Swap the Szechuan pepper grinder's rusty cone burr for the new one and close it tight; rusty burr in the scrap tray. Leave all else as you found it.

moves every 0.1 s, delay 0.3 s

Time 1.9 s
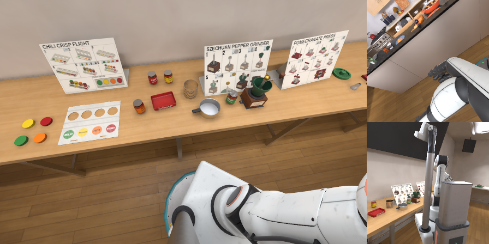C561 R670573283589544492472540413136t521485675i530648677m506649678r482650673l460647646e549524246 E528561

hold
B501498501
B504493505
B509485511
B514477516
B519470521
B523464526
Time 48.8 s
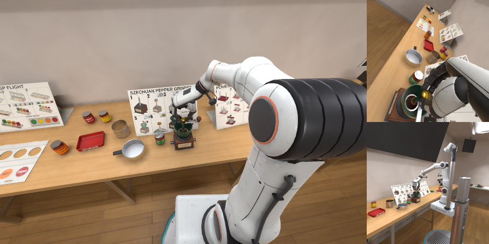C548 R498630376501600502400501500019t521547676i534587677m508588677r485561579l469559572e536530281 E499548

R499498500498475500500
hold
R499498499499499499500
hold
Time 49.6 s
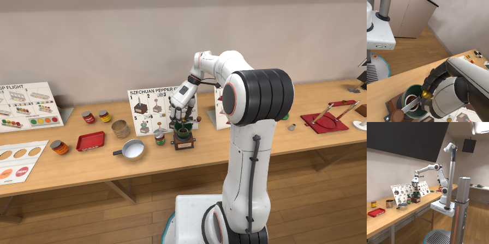C548 R498630377500600500424500435019t520547676i534587677m508588677r485561579l469559572e532538303 E499548

Rt500503499i500500499m500499499
R500498499500501500500t500500499i500501500m500501500
Rt500499500i500502500m500502500
Rt500499500i500502500m500503500
R500499499500502500500t500499500i500503500m500503500
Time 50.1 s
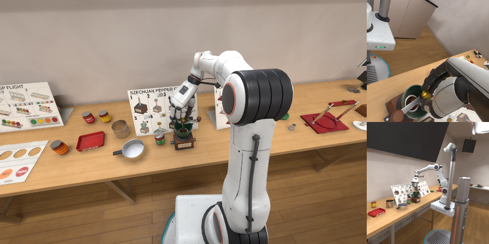C548 R498630376500600500424500435021t521546676i534587677m509589677r485561579l469559572e532539303 E499548

R500499499500509500500t500497500i500504500m500503500
R501499498501527500500i500502500m500501500
R501499498501544500500
R502498498501551500500t500497500i500501500m500501500r501498506l500498505
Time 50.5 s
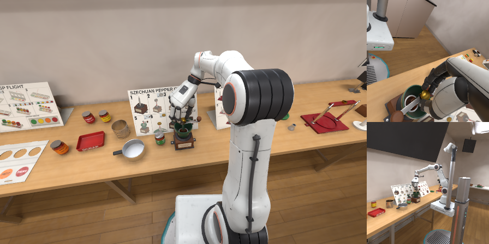C548 R498630377500600500422500438026t521543676i534590677m509592677r485561579l469559572e532538303 E499548

R501498499501551500500i500502501m500501501r501498505
R501498499502546500500t501498500r501497509l500497508
R501498498503542500500i500502501m500501501r500499506l500499505
R501498498503538500500i500501500r499500505l501500504
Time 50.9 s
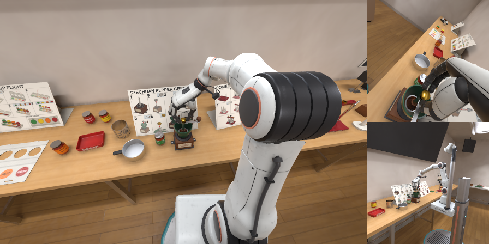C548 R498630377501600498400501498031t520540676i534592677m509593677r486560583l469558575e535532289 E499548

R501498499503532500500r499500503l501500502
R501499499502527500500r500500503l501500502
R501499499501525499500l501500502
R501499499501525499500r500499502l501500502
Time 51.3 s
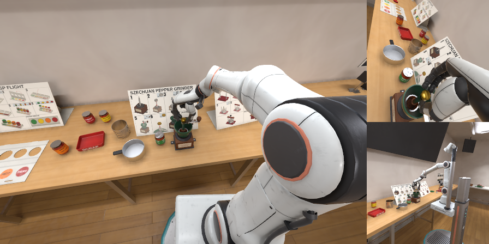C548 R498630377500600499420501560034t521539676i534594678m509594678r486558591l469556582e536528266 E499548

R500499499502522499500
R500499499502519499500l500499501
R501499499501518499500
R501499499501518499500
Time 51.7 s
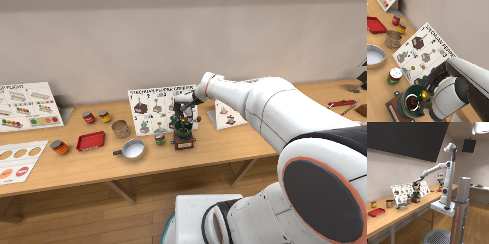C548 R498630377500600499446501584034t521539676i534594678m509594678r486557593l470556584e537528258 E499548

R501499500501518499500
R501499500500518499500
R501499500500518499500
R500499500501519499500
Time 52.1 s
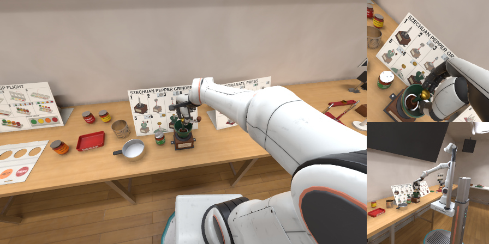C548 R498630376500600499468500595034t521539676i534594678m509594678r486557594l470555585e538528255 E499548

R501499499501520499500
R501499500500520499500
R501500500500520499500
R501500500500524498500
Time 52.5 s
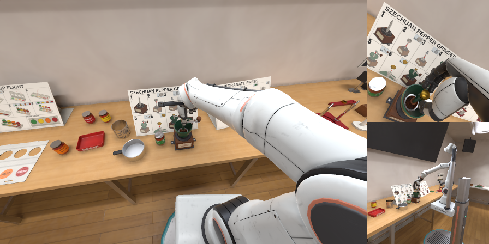C548 R498630376499600500500500600034t521539676i534594678m509594678r486557594l470555585e540528254 E499548

R501499500500533498500
R500499500500540499500
R500500500500545499500
R500500500499549499500
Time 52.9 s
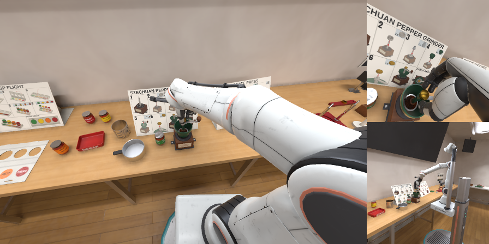C548 R498630376499600500538500592034t521539676i534594678m509594678r486557594l470555585e537528260 E499548

R500500500499552498500
R499500499498553498500
R499501499498554499500
R500501500498554500500
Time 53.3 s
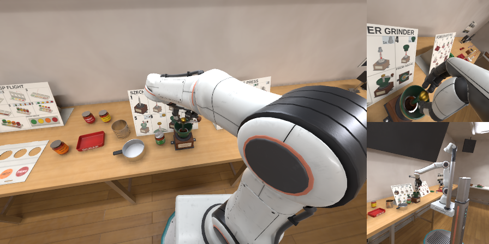C548 R498629376499600501590500544034t521539676i534594678m509594678r486557594l470555585e526530277 E499548

R501501500498555500500
R500501499498554500500
R500501499499554501500
R500501499499552501500
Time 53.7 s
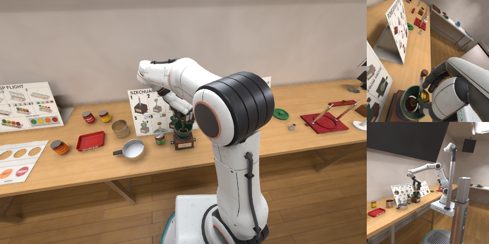C548 R498629376500600501597500474034t521539676i534594678m509594678r486557594l470555585e518535292 E499548

R501500499499536501500
R501499499499514501500
hold
R501499499
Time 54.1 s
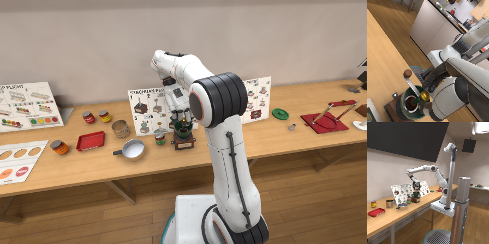C548 R498630376501600501547500412034t521539676i534594678m509594678r486557594l470555585e516545309 E499548

Ri500498500m500498500
Rt500506500i500493500m500493500
R501500499500500501500t500511500i500489500m500489500
Rt500504499i500498499m500498499l501500499
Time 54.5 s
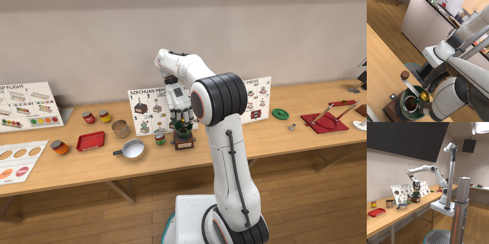C548 R498630376500600500546500411034t521539676i534594678m509594678r486557594l470555585e517545310 E499548

Rt501508498i499498499m500499498r500501496l501501497
R501499499t502514495i499497498m500497497r500500496l501501496
R501499500500499500500t502516495i499494498m500494497r500500496l501501496
R501499499500483500500t501517495i499493498m500494498r500500496l501501496
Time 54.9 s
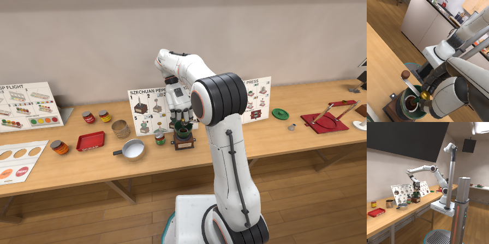C548 R498630376499600500546500411023t521544676i534588677m509588677r486557593l470555583e517545310 E499548

R502498498500462500500t501515496r500500496
R502498498500451500500r500501496l500501497
R502498498500449500500r500501496l500501497
R503498498501448500500r500501496l500501497
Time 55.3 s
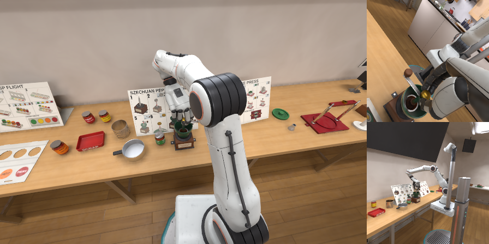C548 R498630376499600499568500427019t522546675i533586677m509586676r486557587l470557578e515543306 E499548

R503498499501449500500
R503498499501448500500i499496499r499501497l500501497
R503498499501448500500
R503498499501449500500
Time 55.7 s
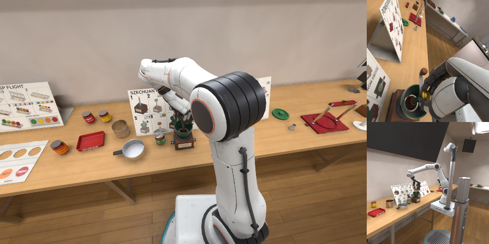C548 R498630377499600499600501496019t522545676i533585677m509585676r486558582l470558575e518535291 E499548

R504499499501449500500t500517495r500502499
R504499499501449501500
R504499499501451501500
R503499500502459501500
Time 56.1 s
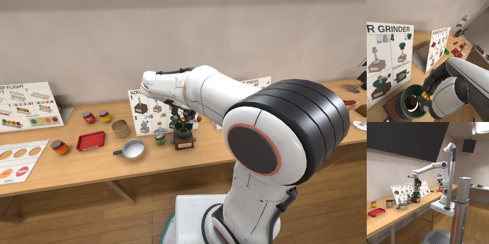C548 R498630377501600498574501567019t523545676i533585677m509584676r486559580l469559573e530528272 E499548

R503499500501468501500
R503499500501474502500
R503499500501475502500t498516495r499501499
R503499500501477501500
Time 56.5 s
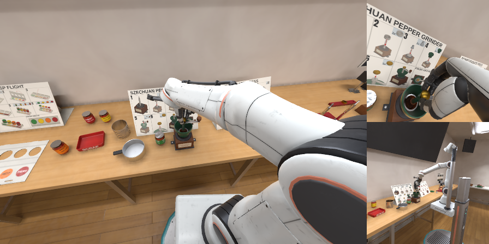C548 R498630377502600499526501597019t523545676i533586677m509585676r486560580l469559572e538528260 E499548

R503499501500480501500
R502499501500482501500
R502499501501483501500
R502499501501483501500
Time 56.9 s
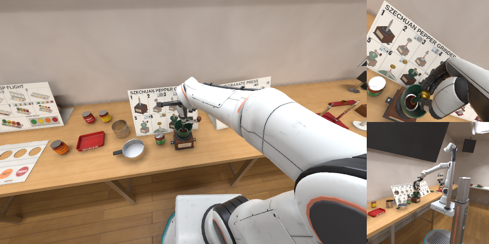C548 R498630376502600499486501599018t522547675i533587677m509586676r485561579l469559572e539528254 E499548

R502499501500482501500t499514496i499494498
R502499501500481501500
R502499501500481502500
R501499501500481502500
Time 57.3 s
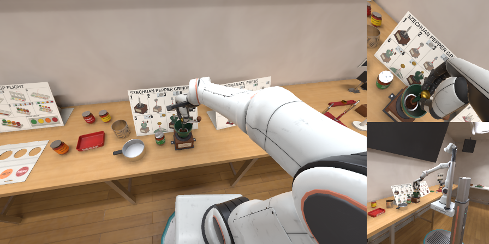C548 R498630377502600500464501593018t522547675i533587677m509586676r485561579l469559572e539528254 E499548

R501499501500480501500
R501499501500480501500
R501498502500486501500
hold
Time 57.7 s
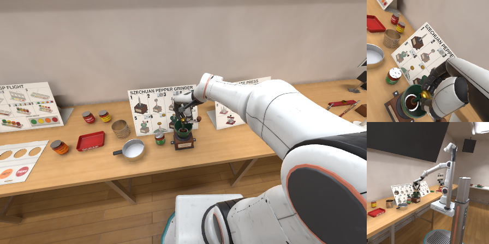C548 R498630376502600500435501576018t521547675i534587677m509587677r485561579l469559572e537528259 E499548

hold
R501495501
R501492501
R501491501
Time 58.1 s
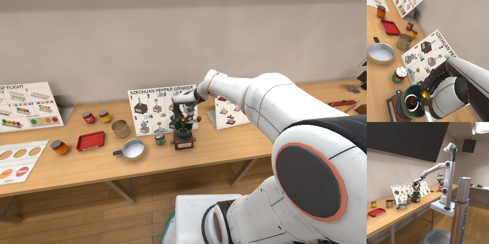C548 R498630377501600500426501567018t521547675i534586677m509586677r485561579l469559572e537528263 E499548

R501492501
R500495500
Rt502513496i499493498m500493497
R500499499
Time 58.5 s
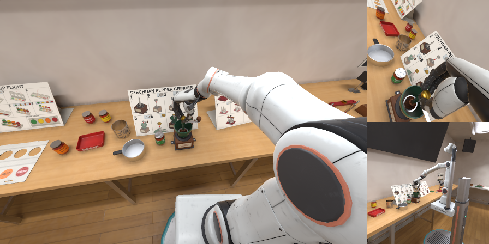C548 R498627377501600501426500568018t520548675i534587677m509587677r485561579l469559572e537528262 E499548

hold
hold
R504489497
R508480493500501500500
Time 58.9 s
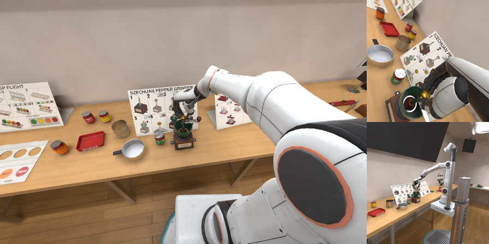C548 R498626377501600501426500568018t520548675i534587677m509586676r485561579l469559572e537528261 E499548

R520484483500503501500t503512497
R533495474500504501500
R541500472500505500500
R544501475499507499500
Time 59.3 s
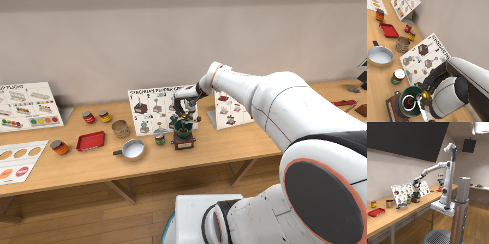C548 R500621375501600501427500568018t520548675i534587677m509586676r485561579l469559572e537528258 E499548

R545505480498508500500
R545511485498509500500
R541522489498508499500
R535533491499507498500
